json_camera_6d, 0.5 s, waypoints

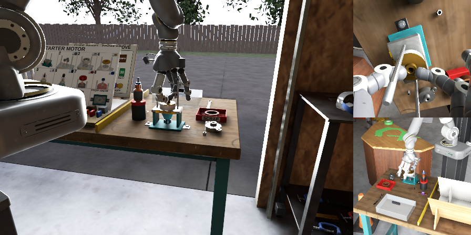R -31 -63 853, -1 94 33, 54 -28 80, 13, tips 0 -21 158, 30 95 176, 0 15 160, -30 95 176. Base. Camera 329, 1 -94 -34
{"arm": {"position": [-0.031, -0.063, 0.853], "rotation": [-0.843, -0.189, 0.503, 0.537, -0.276, 0.797], "gripper": 0.013, "thumb": [0.000, -0.021, 0.158], "index": [0.030, 0.095, 0.176], "middle": [0.000, 0.015, 0.160], "ring": [-0.030, 0.095, 0.176]}, "base": [0.000, 0.000, 0.000]}

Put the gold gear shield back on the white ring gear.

{"arm": {"position": [-0.031, -0.060, 0.854], "rotation": [-0.844, -0.189, 0.502, 0.536, -0.275, 0.798], "gripper": 0.031, "thumb": [0.000, -0.028, 0.158], "index": [0.030, 0.112, 0.166], "middle": [0.000, 0.026, 0.160], "ring": [-0.030, 0.112, 0.167]}, "base": [0.000, 0.000, 0.000]}
